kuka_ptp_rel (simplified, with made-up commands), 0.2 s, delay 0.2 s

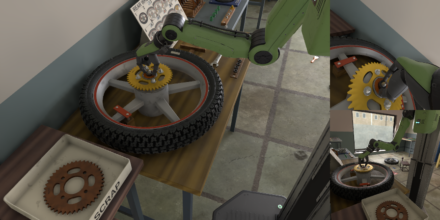R joints 12 11 95 -70 13, 550 -255 177, 0 -6 -100, 98 -22 1, 13, tips 15 27 124, 15 66 125, 6 43 74, -10 40 66. Torso joints 896. Base. Camera 287 535 777, 19 -69 -70, -98 -21 -6

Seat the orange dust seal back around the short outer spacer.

PTP_REL {A1 0.11, A2 -0.12, A3 -0.82, A4 0.66, A5 -0.06}
GRIP(12.6)
